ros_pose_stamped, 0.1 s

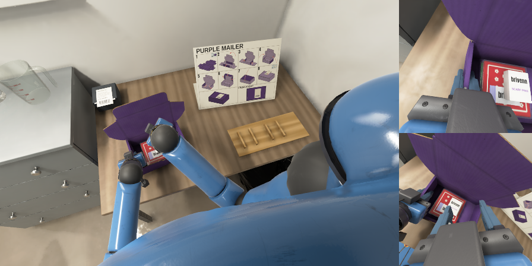R 501 -39 970, 65 4 -76, 53 -74 41, 65. L 519 94 816, 68 0 -74, 0 -100 0, 13. Base. Camera 91 -28 1599, 46 -21 -86, -42 -91 0
right_pose: {position: {x: 0.5012, y: -0.0387, z: 0.9698}, orientation: {x: 0.873, y: 0.342, z: 0.331, w: 0.106}}
right_gripper: {position: 0.0647}
left_pose: {position: {x: 0.5187, y: 0.0939, z: 0.8157}, orientation: {x: -0.932, y: -0.003, z: -0.363, w: 0.000}}
left_gripper: {position: 0.0134}
base: {forward: 0.0000, left: 0.0000, turn_left: 0.000}

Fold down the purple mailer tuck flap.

right_pose: {position: {x: 0.5096, y: -0.0356, z: 0.9998}, orientation: {x: 0.820, y: 0.466, z: 0.297, w: 0.149}}
left_pose: {position: {x: 0.5187, y: 0.0941, z: 0.8155}, orientation: {x: -0.932, y: -0.002, z: -0.361, w: 0.001}}
left_gripper: {position: 0.0101}
base: {forward: -0.0001, left: 0.0000, turn_left: 0.000}
